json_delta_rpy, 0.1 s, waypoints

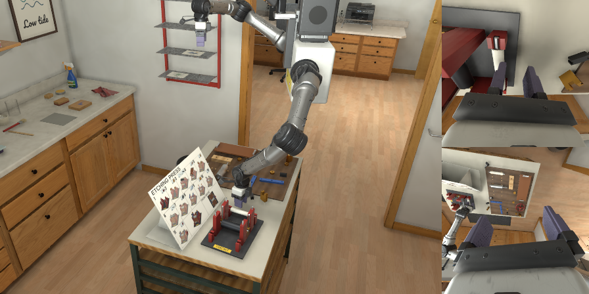R 544 -86 699, 0 0 -100, 0 -100 0, 94. L 315 447 84, 1 -1 -100, -49 -87 0, 34. Base. Camera 345 1841 1195, 4 -86 -50, -100 -5 1

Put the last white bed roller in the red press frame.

{"right": {"position": {"x": -0.1, "y": 0.0, "z": -1.1}}, "left": {"position": {"x": 21.4, "y": -76.5, "z": 5.2}, "rotation": {"roll": 0.0, "pitch": 0.0, "yaw": -13.8}, "grip": 0.42}, "base": {"forward": 0.0, "left": 0.1, "turn_left": 0.0}}
